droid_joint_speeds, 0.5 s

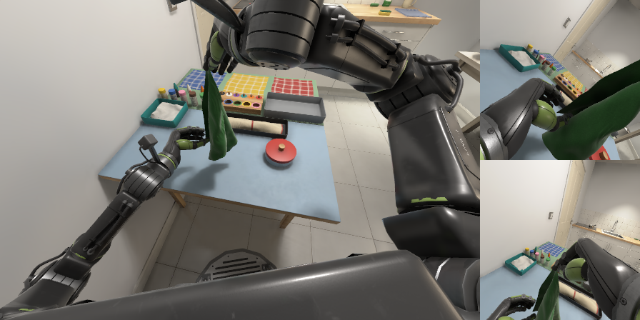R joints 98 28 -65 123 46 -92 98, 473 2 368, 43 43 -79, 90 -14 42, 0, tips 12 51 122, 22 46 124, 3 51 127, -12 47 122, -27 49 110. L joints 19 35 -35 130 7 -49 115, 486 54 156, 42 -87 -26, -90 -43 0, 26, tips 15 -26 125, 21 -68 125, 4 -68 125, -13 -68 121, -28 -71 110. Torso joints 337. Base. Camera 96 -10 518, 60 -9 -79, -14 -99 0

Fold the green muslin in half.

[0.00, 0.00, 0.00, 0.00, 0.00, 0.00, 0.00, 1.00, 0.000, 0.000, 0.000, 0.000, 0.000, 0.000, 0.000, 0.000, 0.000, 0.000, 0.000, 0.000, 0.000, 0.000, 0.000, 0.05, -0.09, -0.07, -0.07, -0.07, -0.01, 0.01, 0.72, 0.000, 0.000, 0.000, 0.000, 0.000, 0.000, 0.000, 0.000, 0.000, 0.000, 0.000, 0.000, 0.000, 0.000, 0.000, -0.002, 0.000, 0.000, 0.000]
